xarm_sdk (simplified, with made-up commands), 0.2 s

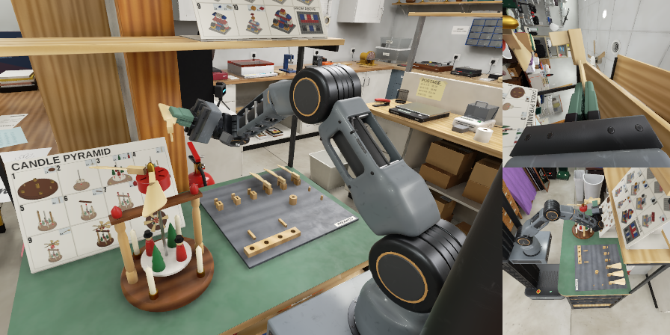R 571 235 407, -9 92 38, -21 -40 90, 2. Base. Camera -103 389 622, 78 -42 -47, -47 -88 2
arm.set_servo_cartesian([571.3, 235.1, 406.6, 66.8, 13.0, -179.9])
arm.set_gripper_position(19)
base.move(0.0, 0.0, 0.0)

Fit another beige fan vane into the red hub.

arm.set_servo_cartesian([576.9, 273.5, 387.6, 66.2, 9.0, -176.5])
arm.set_gripper_position(0)
